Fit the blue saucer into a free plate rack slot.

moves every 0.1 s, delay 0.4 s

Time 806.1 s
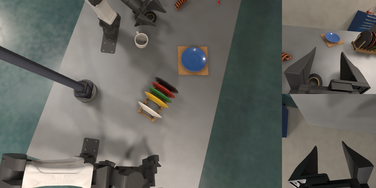C579 R519708212591542492496527596075 L522710375579529445444494417075

hold
L501499499503503498500
L502498496507508495500
L504496493514514490500
L506494489520520486500
L506493486525524483500
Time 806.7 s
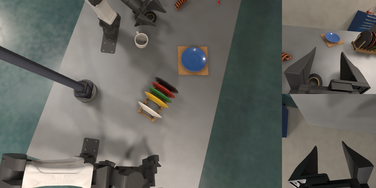C579 R519708212591542492496527596075 L522710375579529445444494417075

L506494483527527481500
L505496482529529480500
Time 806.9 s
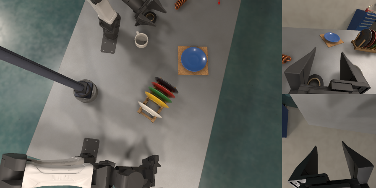C579 R519708212591542492496527596075 L522709374577528443440499420075

L505498481529529479500
L505499481529529479500
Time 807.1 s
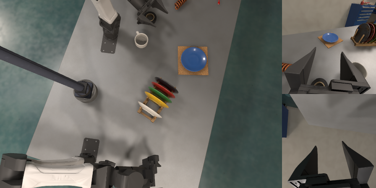C579 R519708212591542492496527596075 L523708372572529437432514428075

L504499480529529479489
L505500480530529478500
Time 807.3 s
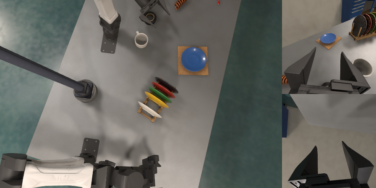C579 R519708212591542492496527596075 L524707369566532432425533443075

L505500481530529477479
L505500482531529476500
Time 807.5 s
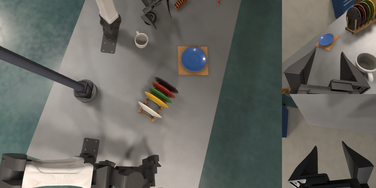C579 R519708212591542492496527596075 L525706367560535428422547458075

L506500483531528475489
L507501484531528475500
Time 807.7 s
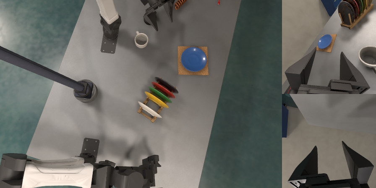C579 R519708212591542492496527596075 L526706363552540425424562480073

L508502485531528475489
L508504486530528476500
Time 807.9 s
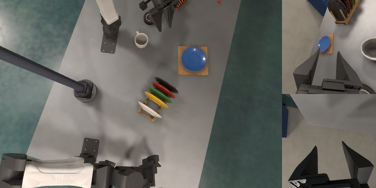C579 R519708212591542492496527596075 L527707359543548424434574510052

L508504486530528476489
L509505487529528475500
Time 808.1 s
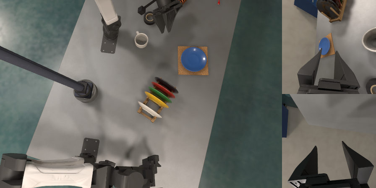C579 R519708212591542492496527596075 L527707356538556426448579533041

L510504487529528475500
L510505488529528475500
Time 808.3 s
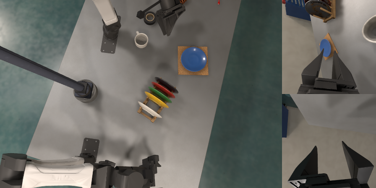C579 R519708212591542492496527596075 L528708353534564431466577554030

L510506489529528475500
L510507490529528475500
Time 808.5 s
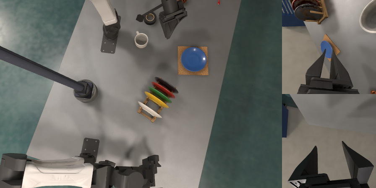C579 R519708212591542492496527596075 L529710351532571437485570570019

L510509490529528475500
L508512491529528476500
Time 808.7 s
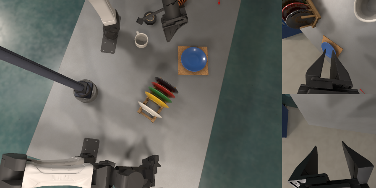C579 R519708212591542492496527596075 L530711349531576443506558581019

L506515493528528478500
L506514494528528478500
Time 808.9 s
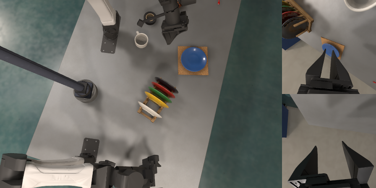C579 R519708212591542492496527596075 L531713347533581451526542587019

L507512494528529478500
L508510494528529477500
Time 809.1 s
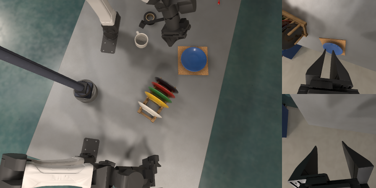C579 R519708212591542492496527596075 L533714346537583457541527587019

L510510495528529476500
L510510496527529476500
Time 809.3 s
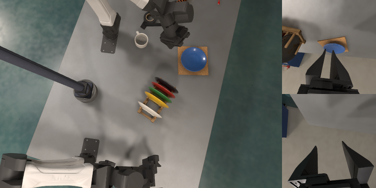C579 R519708212591542492496527596075 L534717344542584467560501580019

L510509496527528477500
L509510496526527479500
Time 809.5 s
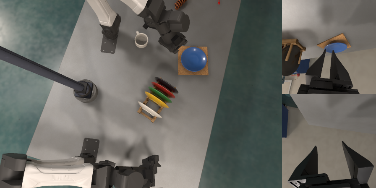C579 R519708212591542492496527596075 L535719343548584473572481567019

L507511497525525481500
L506511498522522483500
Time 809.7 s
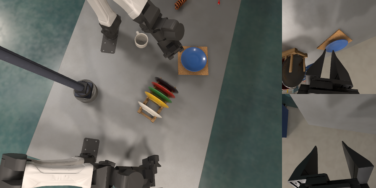C579 R519708212591542492496527596075 L537721342555581478578461549019

L505510499519519486500
L506510500514514490500
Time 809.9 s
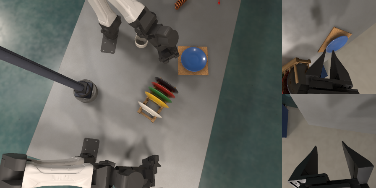C579 R519708212591542492496527596075 L539723342561577480578445529019

L506510500510510494500
L505508500506506496500
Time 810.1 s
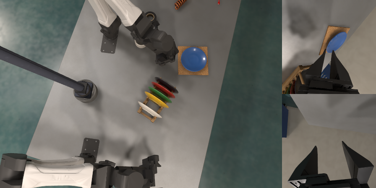C579 R519708212591542492496527596075 L540724341566573481575436514019

hold
L500504501
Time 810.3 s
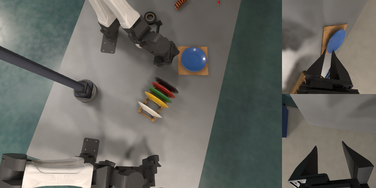C579 R519708212591542492496527596075 L541725341570569481570428498019

L499503501501500500500
L499504502
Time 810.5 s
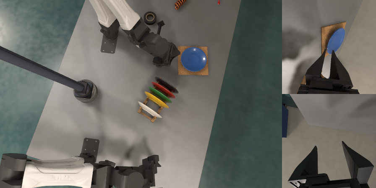C579 R519708212591542492496527596075 L543727341572567481566426488019

hold
L502506501
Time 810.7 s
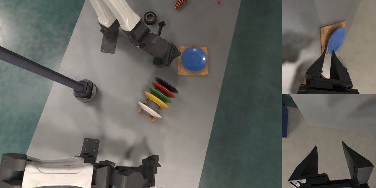C579 R519708212591542492496527596075 L543727341573566480564425486019

L505510500500500500500
L510512498499499500500
L515509496498499499500
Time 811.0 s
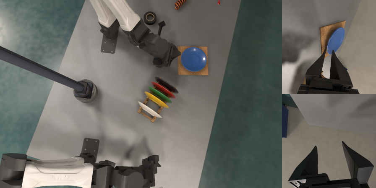C579 R519708212591542492496527596075 L543727341573566480564425486019

L516507495498499499500
L517505495
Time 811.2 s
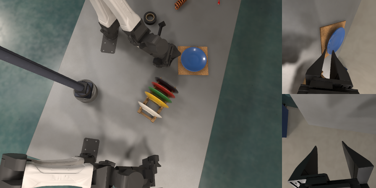C579 R519708212591542492496527596075 L543728340573566480564425486019

L516502495
L514501496
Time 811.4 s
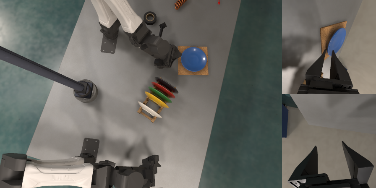C579 R519708212591542492496527596075 L545729340573566480564425487019

L512500496
L510500497499500499491
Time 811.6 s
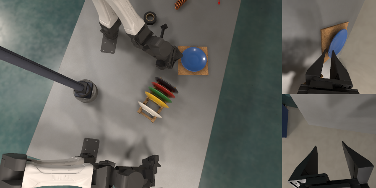C579 R519708212591542492496527596075 L547732340573566481565425488019

L508495497
L507487498499501498490
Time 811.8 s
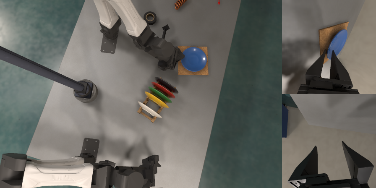C579 R519708212591542492496527596075 L549733339573566481565425488019

L508479498498501497500
L504482499
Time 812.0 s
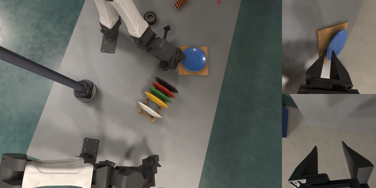C579 R519708212591542492496527596075 L550733339573566480565425488019

L501488501500500501500
hold
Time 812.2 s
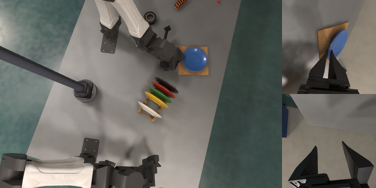C579 R519708212591542492496527596075 L551733339573566480565425488006

hold
hold
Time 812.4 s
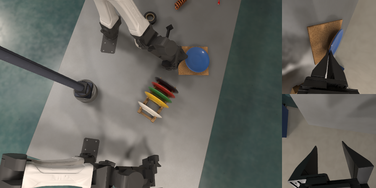C579 R519708212591542492496527596075 L553729338575562479562422490004

L507475496497500496500
L506462494495499496500
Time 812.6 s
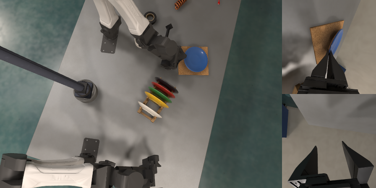C579 R519708212591542492496527596075 L552729339573565480565425488004

L502447488488496499500
L497439483482494504500
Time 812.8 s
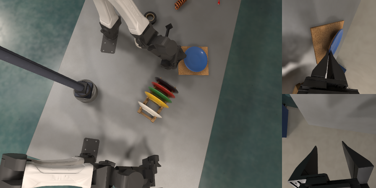C579 R519708212591542492496527596075 L551729339573566480565425488004

L490434475477493508500
L484433469476493509500
